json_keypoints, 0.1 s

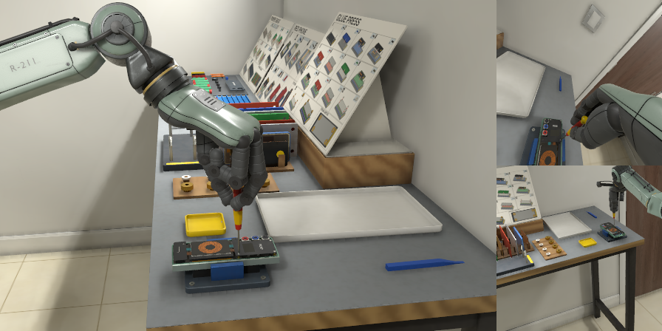R 570 -219 137, 8 -5 -100, 65 -76 9, 1, tips 22 45 148, 31 67 150, 8 62 149, -14 51 70. Base. Camera 245 -787 425, 49 80 -35, 85 -52 0
{"arm": {"points": [559.6, -213.4, 256.1, 563.1, -211.5, 135.7, 576.4, -227.1, 137.6], "thumb": [21.5, 44.8, 148.4], "index": [31.0, 66.7, 150.5], "middle": [7.6, 62.1, 149.3], "ring": [-13.6, 51.1, 69.6]}, "base": [0.0, 0.0, 0.000]}

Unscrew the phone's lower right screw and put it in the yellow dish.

{"arm": {"points": [556.8, -216.8, 254.0, 560.0, -214.3, 133.6, 576.1, -226.0, 135.5], "thumb": [22.3, 50.5, 146.8], "index": [29.4, 60.6, 148.5], "middle": [7.7, 61.9, 149.4], "ring": [-13.6, 51.1, 69.5]}, "base": [-0.1, 0.0, 0.000]}
